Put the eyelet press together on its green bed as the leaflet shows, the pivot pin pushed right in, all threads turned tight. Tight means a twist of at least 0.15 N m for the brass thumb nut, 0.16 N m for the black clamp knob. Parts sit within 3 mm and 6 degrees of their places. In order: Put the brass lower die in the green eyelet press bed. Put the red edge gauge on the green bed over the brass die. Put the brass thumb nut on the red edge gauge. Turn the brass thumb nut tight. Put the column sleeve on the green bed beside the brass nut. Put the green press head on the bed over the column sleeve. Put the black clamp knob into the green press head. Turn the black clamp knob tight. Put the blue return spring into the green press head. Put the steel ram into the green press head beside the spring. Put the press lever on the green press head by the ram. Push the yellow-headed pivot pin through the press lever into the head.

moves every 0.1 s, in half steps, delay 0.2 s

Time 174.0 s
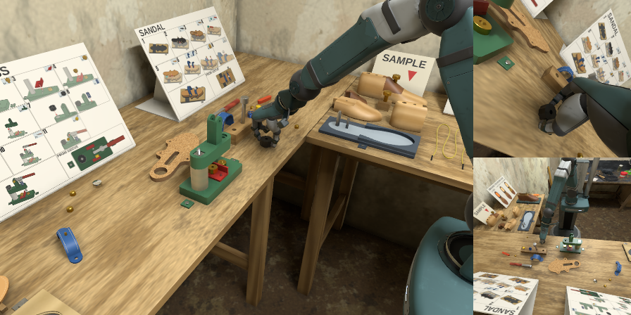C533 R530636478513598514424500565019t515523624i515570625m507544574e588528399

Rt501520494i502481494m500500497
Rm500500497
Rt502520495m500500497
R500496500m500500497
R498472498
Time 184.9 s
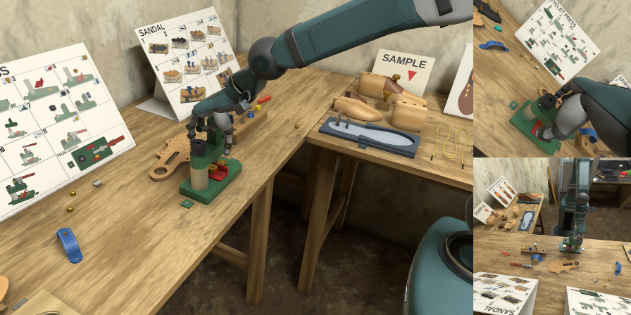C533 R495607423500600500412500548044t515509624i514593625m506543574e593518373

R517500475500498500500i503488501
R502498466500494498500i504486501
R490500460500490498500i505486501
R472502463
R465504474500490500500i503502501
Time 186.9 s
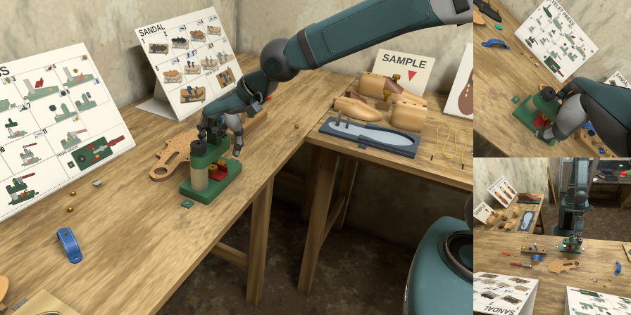C533 R500607421500600500413500549041t515509624i512587625m506543574e597516371

Ri503502501
R494502496i502506501
Ri501509501
Ri500511500
R486502495500498500500i500512500
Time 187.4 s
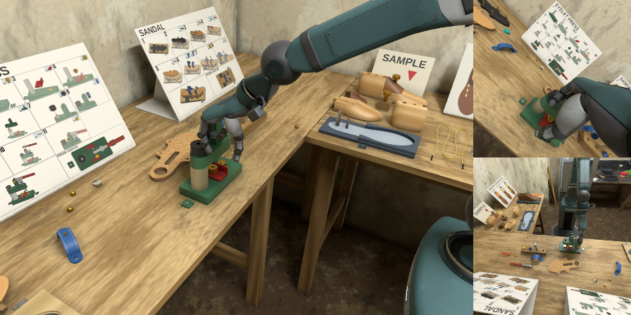C533 R499607417500600500411500545034t515509624i517574625m506543574e597516370

R474502491500496500500i499514500
R466502498i499516500
R466504510i498518499
R473504523i498520499
R484502533500504500500i496515498
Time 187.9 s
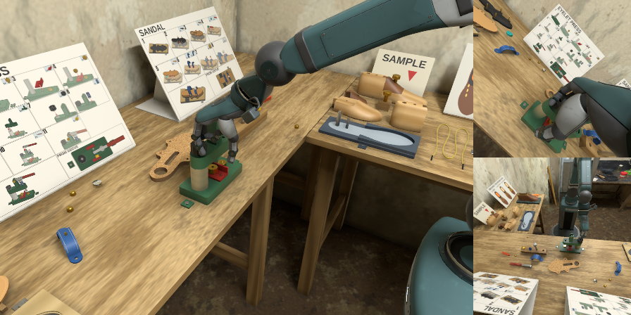C533 R494607415500600501410500543036t515509624i519577626m506543574e593517371

R496500534500506500500
R505500528500506500500i497498500
R515500521500506500500i500491501
R525498515500506500500i500490501
R528498505i501492501
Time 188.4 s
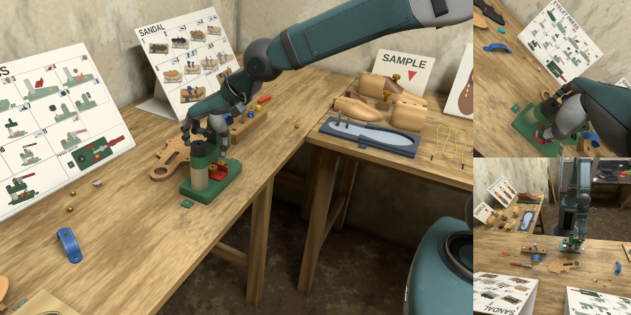C533 R492607422500600500412500547044t515509624i514594624m506543574e591518374

R528500493i501492501
R525500483i501491501
R519502473500496498500i502488501
R506500466500494498500i504486501
R492502460500492498500i505485501
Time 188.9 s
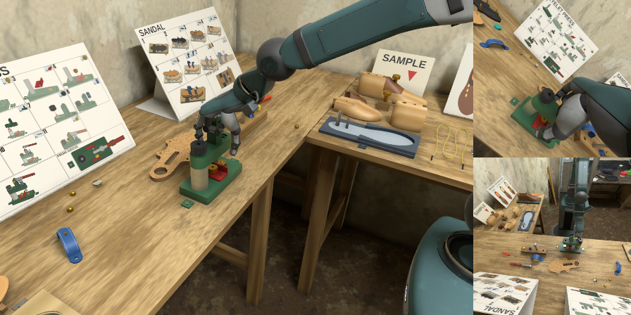C533 R499607422500600500413500549044t515509624i512592625m506543574e596517372

R476502459502490498500i505490500
R466504470502490498500i504500500
R463506488i502507501
R466504502i501512501
R476504505500498500500i499517501
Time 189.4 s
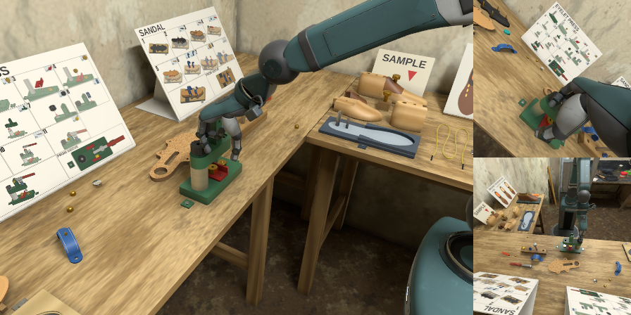C533 R496607416500600500410500544032t515509624i517569624m506543574e594517371

R486504505i499523502
Ri499528502
Ri499529500
Rt500506500i496512500
R512498495i496494499
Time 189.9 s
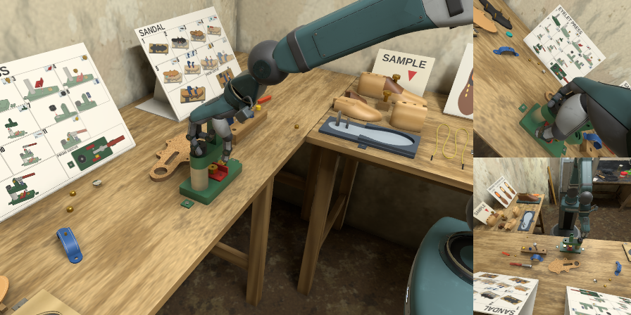C533 R492607416500600501410500543039t515509624i519583626m506543574e592518372

R525494477t501512499i498478499m500500497
R525482477500498500500t501517498i500469497
R513468487t501517497i501473496m500500497
R492476506504494498500t500495501i499506501m500500502
R479490523508490496500
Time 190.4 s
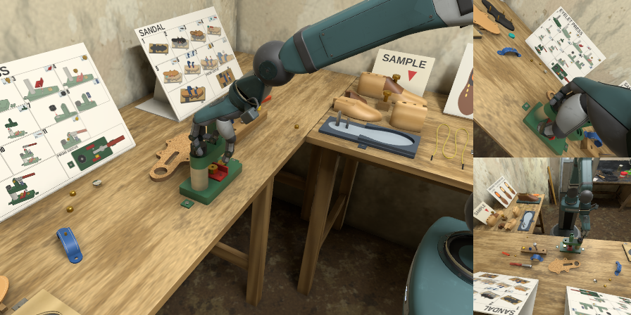C533 R496604413500600501409500542016t516524623i517567624m506543572e597516369

R472500533510488496500t499488502
R470500536512486495500
R472500533512486495500
R474502531512488497500
R483512521508492498500
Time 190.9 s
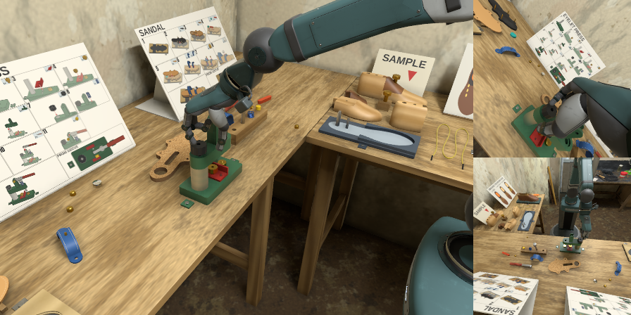C533 R490602420503600509405500533029t515516625i515577626m506543574e590518373

R494522508
R500524502
R502520500
R500512500
hold
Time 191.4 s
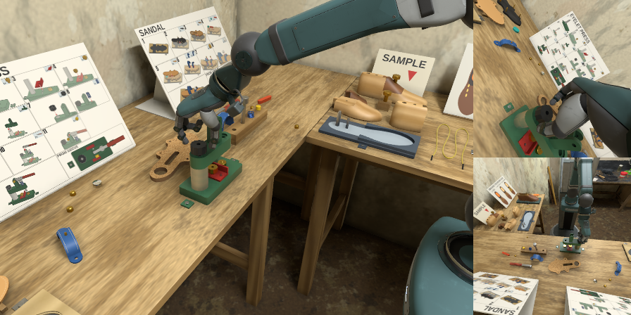C533 R487606423504599513404501528029t515516625i515578626m506543574e586520375

hold
hold
Rt500507500i500495500
hold
Rt500507500i500495500
R500500500500502500500t500505500i500495500
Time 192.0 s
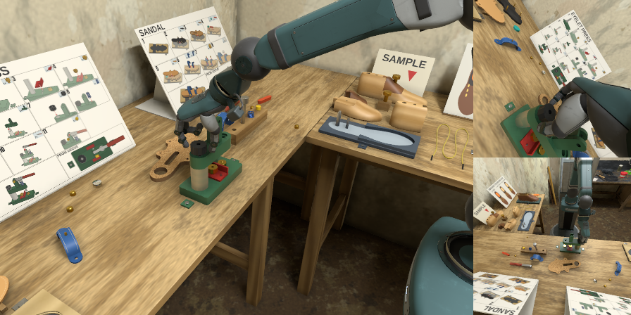C533 R487607423504599513404500528023t515521625i515574626m506543574e586520375

Rt500500499i500495500
R500500500498502500500i500494500
Rt500505499i500496499
R500500500498502502500t501516497i501487497m500500498
R502498502494510502500t502525494i503478493m500500497
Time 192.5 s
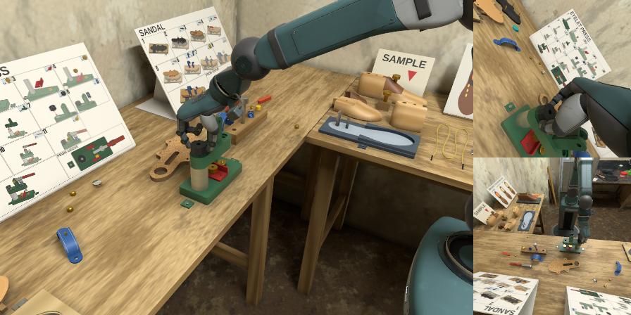C533 R487607423504599512404501529019t515522624i515570626m506543574e586520376

R502498504488516505500t503528492i503475492m500500497
R500500504486520505500i504474491m500500497
R500498504488520505500m500500497
R502498504492512504500t506527491m500500497
Rt507527491i502475491m500500497
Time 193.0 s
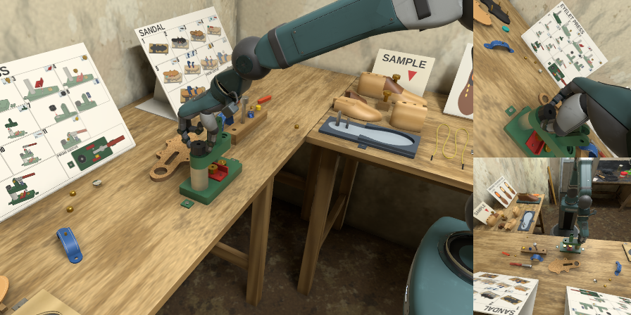C533 R487607423502600503409500542016t512525624i517568625m506544570e586520376

hold
Rt508527491m500500497
R500500502498502500500
R500500504494508502500m500500497
R502498504490516504500
R502500504488520507500t510527491m500501498
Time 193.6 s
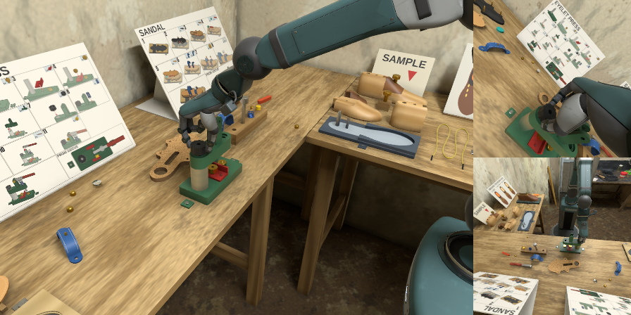C533 R487607423501600501411500545016t511525624i517569625m506544565e586520376

R502500506490518506500
R502500506494512504500
R502500504t513527491
hold
hold
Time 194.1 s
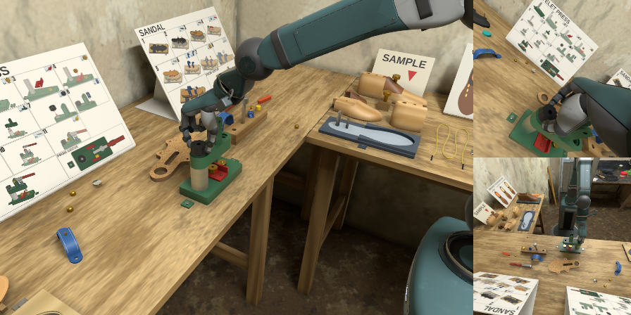C533 R487607423496600494417500556016t509525624i517568625m506545563e587520376

Rt515527491
hold
R502500508
hold
Rt515528491
hold
Rt516528491i501476492
R502500506498504500500
R504500508494510504500
R504500508490518506500t518528491
R504500508488520509500
R504500506490520508500
